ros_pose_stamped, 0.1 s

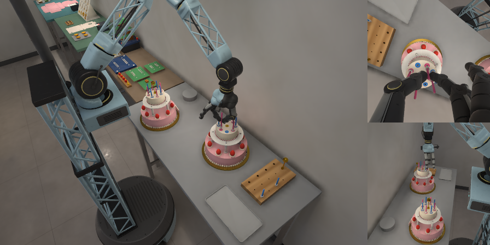R 549 -329 281, -4 7 -100, -50 86 8, 2, tips 0 -15 175, 30 95 176, 0 10 177, -30 95 177. Camera 21 -992 1075, 32 65 -69, 86 -50 -8
pose: {position: {x: 0.5493, y: -0.3289, z: 0.2814}, orientation: {x: 0.262, y: -0.964, z: -0.041, w: 0.010}}
gripper: {position: 0.0018}
thumb: {thumb_x: 0.0000, thumb_y: -0.0147, thumb_z: 0.1749}
index: {index_x: 0.0303, index_y: 0.0947, index_z: 0.1761}
middle: {middle_x: 0.0000, middle_y: 0.0104, middle_z: 0.1773}
ring: {ring_x: -0.0303, ring_y: 0.0947, ring_z: 0.1765}

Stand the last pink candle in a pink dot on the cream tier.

pose: {position: {x: 0.5494, y: -0.3290, z: 0.2763}, orientation: {x: 0.262, y: -0.964, z: -0.041, w: 0.010}}
gripper: {position: 0.0000}
thumb: {thumb_x: 0.0000, thumb_y: -0.0081, thumb_z: 0.1726}
index: {index_x: 0.0303, index_y: 0.0947, index_z: 0.1760}
middle: {middle_x: 0.0000, middle_y: -0.0002, middle_z: 0.1727}
ring: {ring_x: -0.0303, ring_y: 0.0946, ring_z: 0.1766}
